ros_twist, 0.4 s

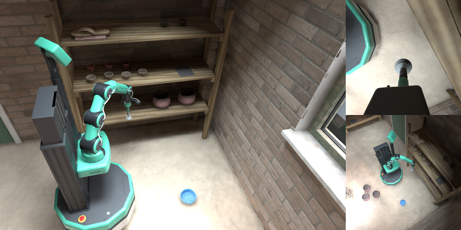R 316 386 551, -1 -1 -100, 48 88 -1, 40. Camera 227 -1022 1847, 23 71 -67, 96 -26 5

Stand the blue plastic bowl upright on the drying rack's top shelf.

twist: {linear: {x: 0.000, y: 0.000, z: -0.039}, angular: {x: 0.00, y: 0.00, z: 0.00}}
gripper: {position: 0.040}
